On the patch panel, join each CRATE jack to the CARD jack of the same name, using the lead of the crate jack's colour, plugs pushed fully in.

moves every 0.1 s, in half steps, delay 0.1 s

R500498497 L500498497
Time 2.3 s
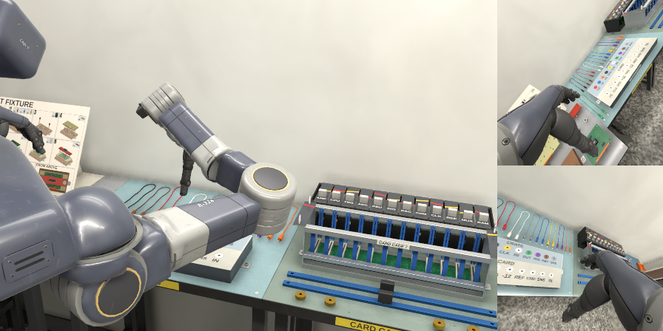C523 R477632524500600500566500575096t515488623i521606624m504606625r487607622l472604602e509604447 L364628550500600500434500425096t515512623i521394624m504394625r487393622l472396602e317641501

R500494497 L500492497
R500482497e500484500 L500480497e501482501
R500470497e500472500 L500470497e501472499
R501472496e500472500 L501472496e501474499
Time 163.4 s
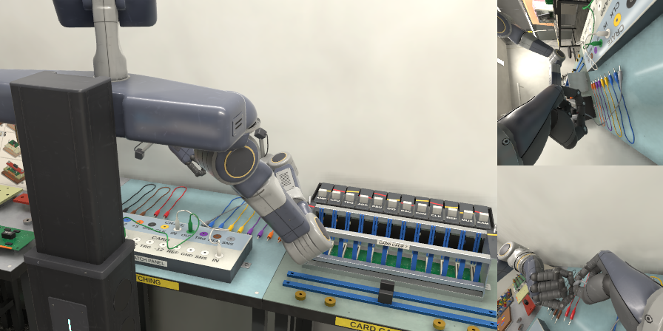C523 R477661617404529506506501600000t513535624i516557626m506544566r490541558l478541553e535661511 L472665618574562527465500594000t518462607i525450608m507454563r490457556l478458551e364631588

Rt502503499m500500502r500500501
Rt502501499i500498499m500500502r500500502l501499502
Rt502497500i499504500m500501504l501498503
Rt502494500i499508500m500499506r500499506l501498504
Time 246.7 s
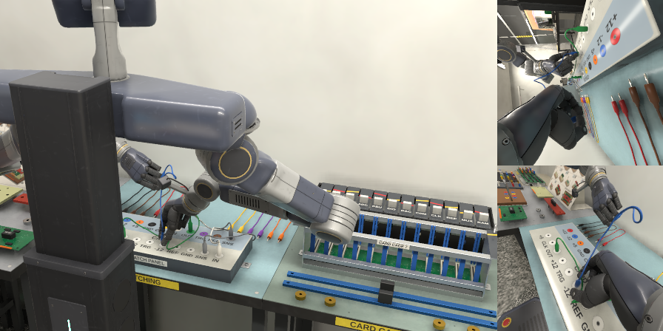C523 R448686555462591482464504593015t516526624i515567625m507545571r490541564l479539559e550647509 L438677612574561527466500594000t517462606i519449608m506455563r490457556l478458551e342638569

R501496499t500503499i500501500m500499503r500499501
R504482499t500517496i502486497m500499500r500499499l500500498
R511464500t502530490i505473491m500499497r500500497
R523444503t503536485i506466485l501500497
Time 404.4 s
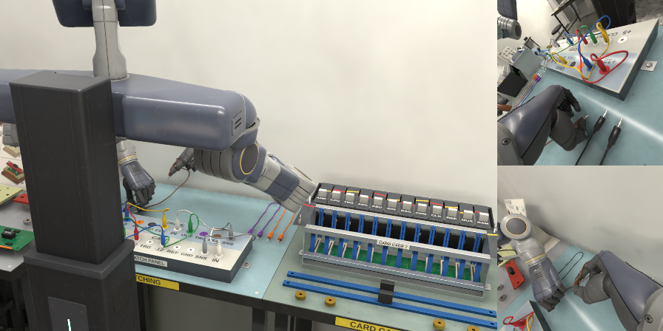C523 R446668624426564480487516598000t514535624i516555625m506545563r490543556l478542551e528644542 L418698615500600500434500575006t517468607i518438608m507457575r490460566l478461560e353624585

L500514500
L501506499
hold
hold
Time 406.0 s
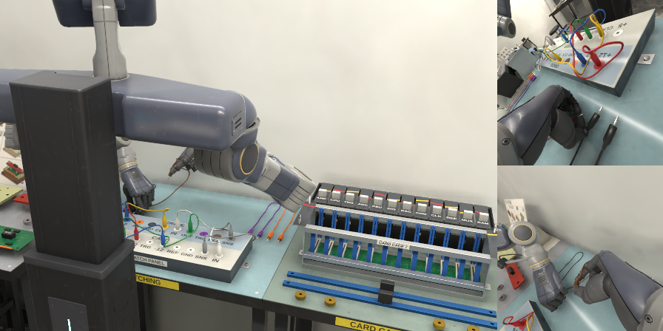C523 R446668624426564480487516598000t514535624i516555625m506545563r490543556l478542551e528644542 L417702615500600500434500575000t518464606i518442608m507457575r490460566l478461560e354626585

Lt500498500i501505500
Lt500498500i500505499
Lt500497500i500502500
L500500497t500499499i500503499m500500499
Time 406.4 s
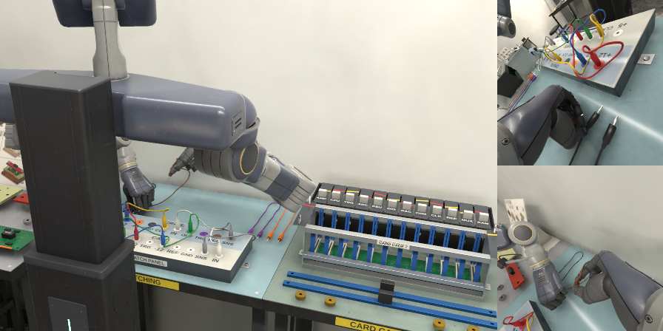C523 R446668624426564480487516598000t514535624i516555625m506545563r490543556l478542551e528644542 L417702615500600500434500575000t517463607i519447608m507457575r490460566l478461560e354626585

Lt501496497i501505497m500500497r500500498l501499498
Lr500500497
Lm500500497l501500497
Lt500495498i501505497m500500497r500500497l500500498
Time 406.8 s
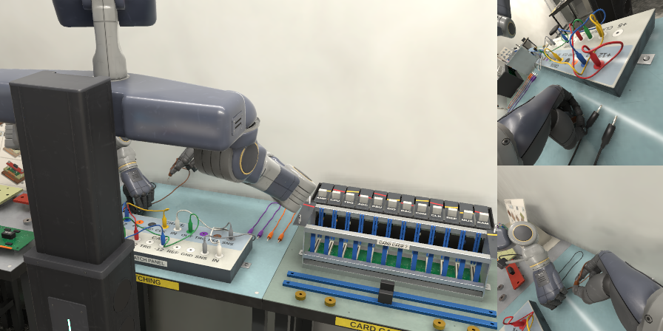C523 R446668624426564480487516598000t514535624i516555625m506545563r490543556l478542551e528644542 L417703615500600500434500575000t518462606i519449608m507457572r490460564l479460558e354627585

L501500499m500500497r500500497l500500498
Lm500500497r500500497l500500498
hold
Lm500500497r500500497l500499498
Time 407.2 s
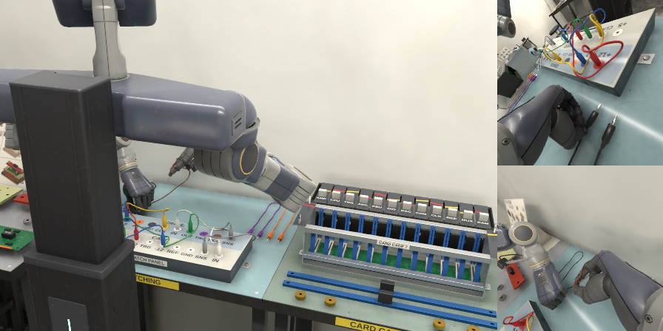C523 R446668624426564480487516598000t514535624i516555625m506545563r490543556l478542551e528644542 L417703615500600500434500575000t517462606i519449608m507457569r490460561l479460555e354627585

hold
L500500497i501506497m500500497l501499498
Lm500500497r500499498l500499498
hold
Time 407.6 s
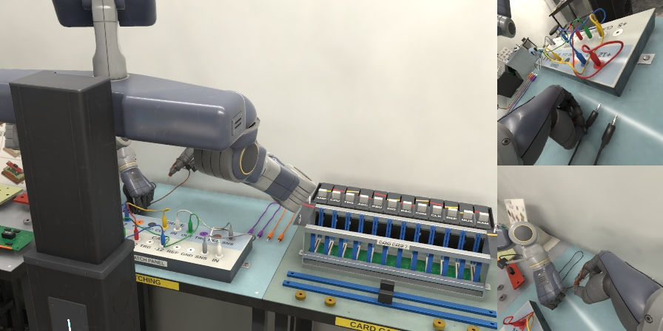C523 R446668624426564480487516598000t514535624i516555625m506545563r490543556l478542551e528644542 L417703615500600500434500575000t517462606i519449608m507457566r491460558l479459553e354627585

hold
Lt501494497m500499499r499499499l500499499
hold
hold
Lr500498499
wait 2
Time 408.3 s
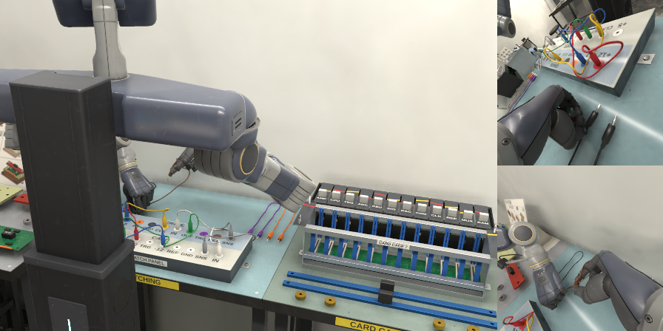C523 R446668624426564480487516598000t514535624i516555625m506545563r490543556l478542551e528644542 L417703615500600500434500575000t517462606i519449608m507456563r490457556l478458551e354627585

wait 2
R503482483501498496500 L501482499
R504466465504494490500 L503462497503502497500
R507452439510490484500 L507448496509508489500t501495498i501505497
R510450417513486482500e544482479 L509446494514514483500t501496498i501504497m500500501r500501502l501501501
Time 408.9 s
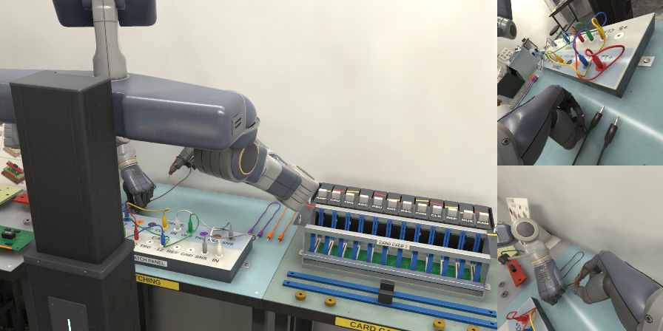C523 R447666622428566479486515598000t514535624i516555625m506545563r490543556l478542551e530643541 L417700615501600500434500576000t517462606i519449608m507456563r490457556l478458551e353625584

R515466401510486482500e545490466 L510450496517516477500m499500502l501501502e475488486
R516486394509488483500e541502453 L513458496518516473500
R515496390507490484500e536510448 L513464499518514473500
R513498388507490484500e534510446 L510470499518514473500
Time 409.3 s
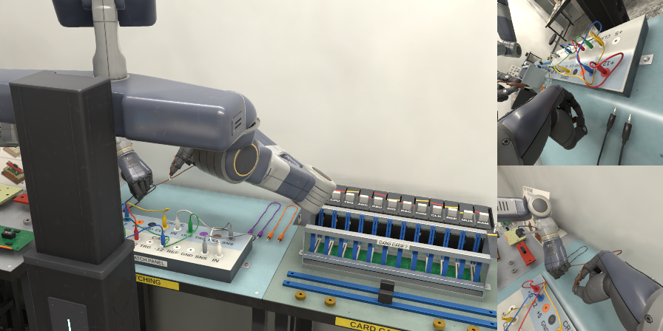C523 R450658601441578480478509597000t514535624i516555625m506545563r490543556l478542551e540641533 L420688615518598512444500583000t518462606i519449608m506456564r490458558l479459553e347623581

R515498390509488486500e531506446 L508474497517512472500t501495498i501505497
R516498388509488486500e528504446 L508478497514512472500t500494497i501506496l500500499
R515498387507488484500e527502448 L508482497514512472500m500500499r500499499
R515500390507488484500e523500449 L508484497516512470500
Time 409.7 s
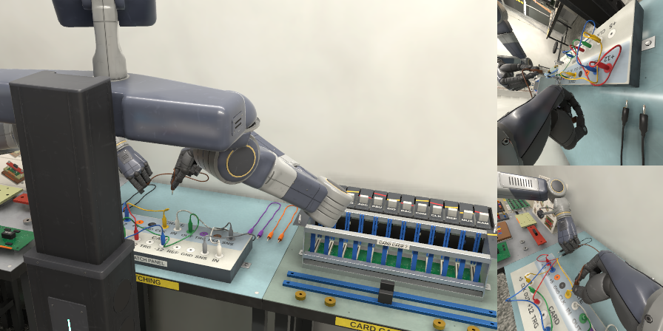C523 R453658578451585481472505596000t514535624i516555625m506545563r490543556l478542551e547643521 L423682616540589521452500588000t518462606i519449608m506456565r490458558l479459553e342627575

R515510395506490486500e520502446 L508486497514512469500
R512522407506492486500e516506442 L508488497513512470500
R509546441503494492500e506514438 L507490499513510470500
R503568475e499518439 L507490499513508473500t501494497m500499499r499500499l500499499
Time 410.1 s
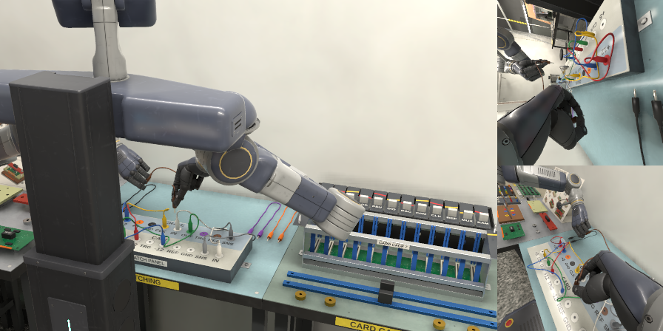C523 R457661555462591483466503594000t514535624i516555625m506545563r490543556l478542551e551644508 L426679615561575525460501592000t517462606i519449608m506456564r490457557l478459552e340633569

R500576492 L504494499510508479500
R500570497 L504496499506506486500
R501552499
R501532499 L501498499501500499500
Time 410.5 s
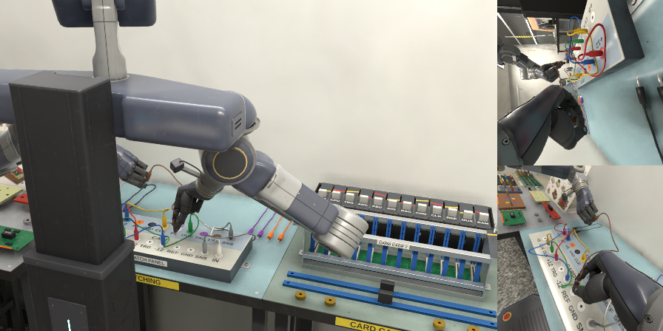C523 R457676552463591483465504594000t514535624i516555625m506545563r490543556l478542551e551648496 L427677616574562527466500594000t517462606i519449608m506455563r489457556l478458551e341638566

R499516499501500499500
hold
hold
hold
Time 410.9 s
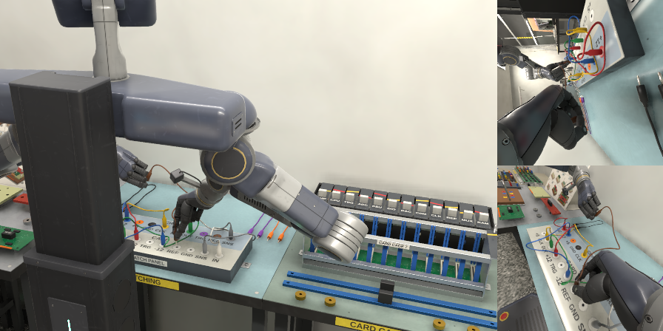C523 R457681552464592483465503594000t514535624i516555625m506545563r490543556l478542551e550649495 L428677616574562527466500594000t517462606i519449608m506455563r489457556l478458551e341639566

hold
R503500497
R503502497
R501504499
R501508499
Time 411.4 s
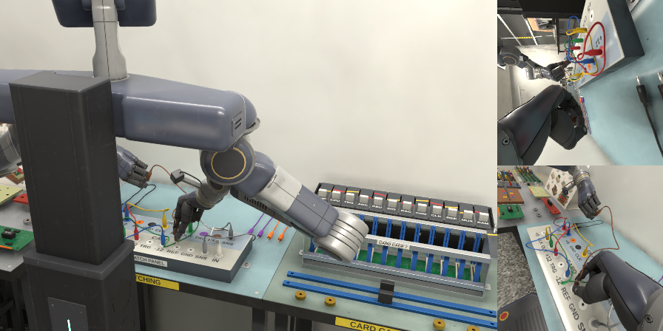C523 R457681552464592483465503594000t514535624i516555625m506545563r490543556l478542551e550648494 L428677616574562527466500594000t517462606i519449608m506455563r489457556l478458551e341639566

R500508497
R500508497
R500508497
R500506500
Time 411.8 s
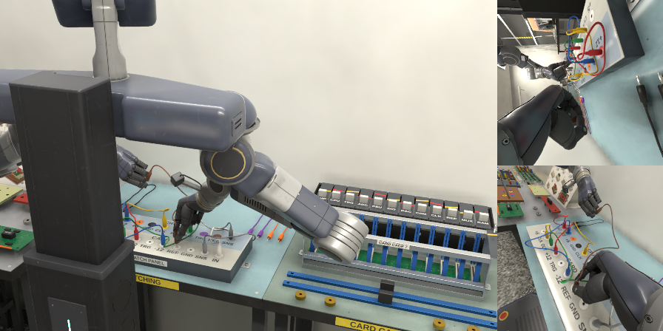C523 R457683552464592483465504594000t514535624i516554625m506545563r490543556l478542551e550649494 L428677616574562527466500594000t517462606i519449608m506455563r489457556l478458551e341639566

R500506500
L500500497
hold
hold
